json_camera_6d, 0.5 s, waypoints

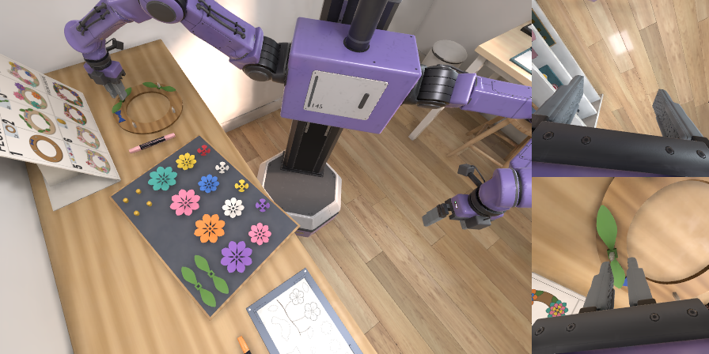R -508 -287 904, -6 48 87, 98 20 -5, 22. L 486 121 707, -5 48 88, 100 8 2, 94. Base. Camera 739, 6 -48 -88
{"right": {"position": [-0.508, -0.287, 0.904], "rotation": [0.200, -0.853, 0.482, 0.978, 0.203, -0.047], "gripper": 0.022}, "left": {"position": [0.486, 0.121, 0.707], "rotation": [0.064, -0.876, 0.479, 0.997, 0.081, 0.015], "gripper": 0.094}, "base": [0.000, 0.000, 0.000]}

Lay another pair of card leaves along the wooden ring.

{"right": {"position": [-0.398, -0.137, 0.817], "rotation": [-0.098, -0.876, 0.472, 0.994, -0.060, 0.095], "gripper": 0.022}, "left": {"position": [0.487, 0.121, 0.707], "rotation": [0.064, -0.876, 0.478, 0.997, 0.082, 0.016], "gripper": 0.094}, "base": [0.000, 0.000, 0.000]}
